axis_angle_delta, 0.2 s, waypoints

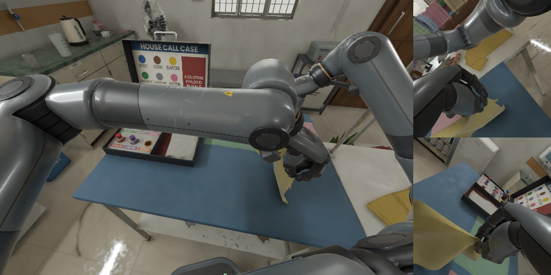R 461 -320 211, 2 -2 -100, 38 92 -1, 0, tips 18 40 122, 24 55 125, 6 53 123, -14 43 56. L 276 -243 208, 3 -1 -100, 32 95 0, 0, tips 19 -54 120, 25 -68 124, 6 -48 123, -14 -42 56. Base. Head -11 46. Camera 129 -17 518, 68 -14 -72, -20 -98 0

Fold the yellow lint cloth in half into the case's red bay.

right position: 2.3 1.3 1.9; rotation: 0.25 -0.88 -0.41 1.2; thumb: 0.1 1.1 -0.4; index: -0.1 -0.8 -0.3; middle: 0.0 -0.5 -0.2; ring: 0.0 -0.1 0.1
left position: 2.4 1.2 1.8; rotation: -0.19 -0.98 0.00 1.5; thumb: 0.0 -0.6 -0.3; index: 0.0 0.3 -0.1; middle: 0.0 0.4 -0.3; ring: 0.0 0.0 0.0
base: 0.0 0.0 0.0
